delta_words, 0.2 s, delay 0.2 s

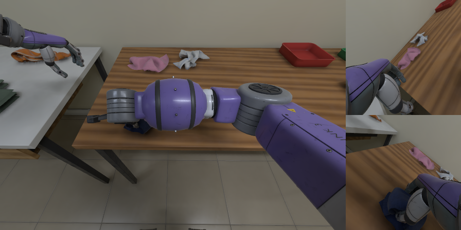R -136 414 299, -1 100 0, -11 0 99, 25, tips 15 27 124, 21 67 126, 4 67 125, -12 67 122. L -348 262 414, 3 100 8, -46 9 -88, 50, tips 14 -14 124, 21 -79 126, 4 -80 126, -13 -80 122. Base. Head 0 52. Camera 435, 0 78 62, 100 0 0

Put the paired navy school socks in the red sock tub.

R down 3 away 1 tipaway 0 open 15t500493500i500507500m500507500r500508500 L right 0 open 1t500500500i500500500m500500500r500500500 B500500500 E500500
